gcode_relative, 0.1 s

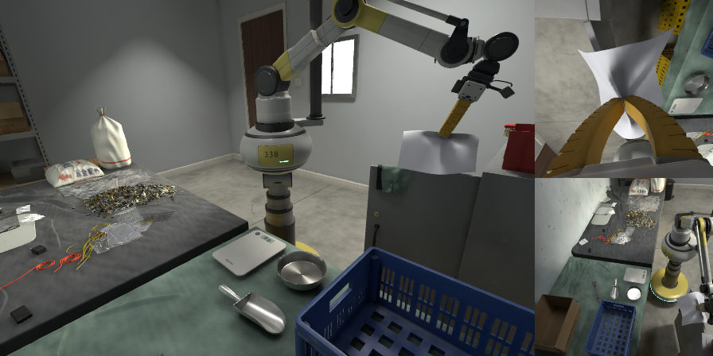R 352 543 374, -18 -31 -93, 84 -54 1, 1. Camera 1204 13 565, -94 -5 -34, -3 100 -6

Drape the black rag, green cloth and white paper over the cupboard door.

G91 G1 X-5.8 Y5.2 Z-10.4 A-0.4 B0.1 C0.6 S4.9
